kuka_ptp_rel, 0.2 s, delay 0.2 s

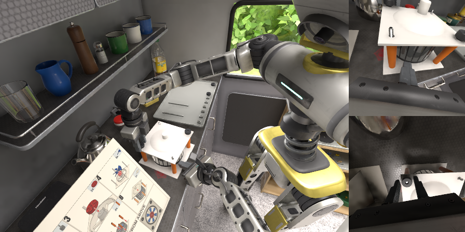R joints 66 27 -61 79 65 -101 72, 520 -158 969, 0 0 -100, -47 -88 0, 35. L joints 48 27 -95 108 -4 -36 60, 379 -90 880, 48 -72 -50, -83 -55 -1, 0. Torso joints 478. Base. Camera 441 306 1491, -10 -74 -66, -98 20 -8

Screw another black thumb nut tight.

R: PTP_REL {A1 2.18, A2 0.76, A3 -3.61, A4 -0.07, A5 2.59, A6 1.86, A7 -23.35}
